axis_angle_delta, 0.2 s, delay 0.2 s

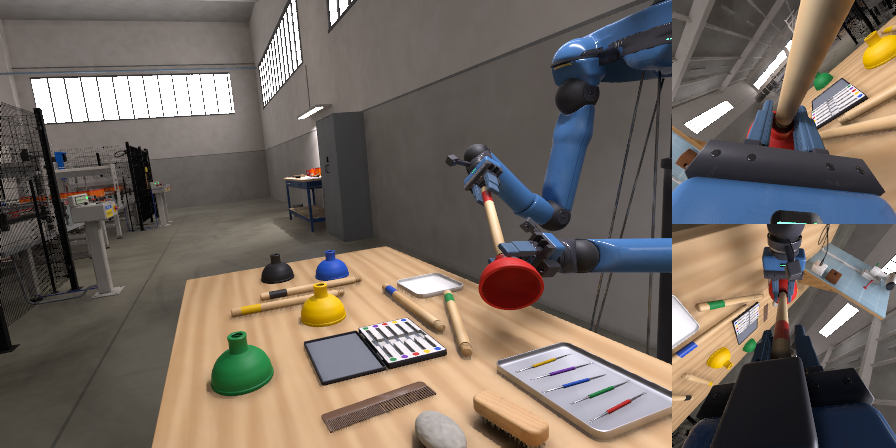R 507 -84 245, 46 79 -41, -37 59 72, 31. L 623 106 145, 98 9 17, 19 -54 -82, 31. Base. Camera 1138 746 367, -27 -95 -16, -95 28 -9

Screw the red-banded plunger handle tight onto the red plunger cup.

right position: 0.0 0.0 0.0; rotation: -0.48 -0.74 0.47 2.5; gripper: 0.0
left position: 0.0 0.0 0.0; gripper: 0.0
